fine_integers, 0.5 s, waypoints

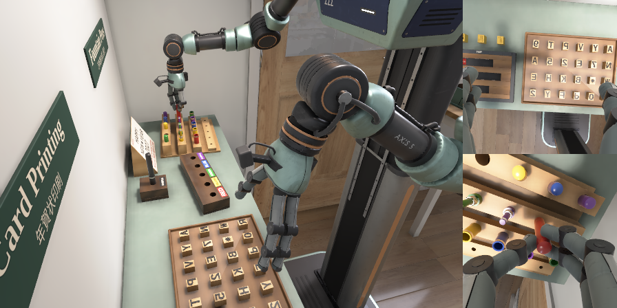R 439 -514 117, 2 -6 -100, 35 -94 6, 2, tips 0 -10 144, 12 9 145, -12 9 146. L 402 266 268, 37 0 -93, 0 -100 0, 126, tips 0 75 145, 12 -74 147, -12 -74 147. Base. Camera 527 576 625, -22 -80 -56, -96 27 0
43936,-51377,11660,30327,5415,153,207,0,-1011,14416,1151,885,14534,-1152,927,14593,40162,26628,26788,30819,-30,5938,12610,0,7513,14545,1152,-7409,14653,-1151,-7409,14653,0,0,0

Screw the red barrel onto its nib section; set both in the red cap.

44063,-51465,10707,29216,-9862,-500,0,0,708,13534,1152,-667,13808,-1152,-438,14019,40218,26576,26800,30830,-33,5933,12610,0,7516,14543,1152,-7410,14652,-1151,-7410,14652,6,0,2
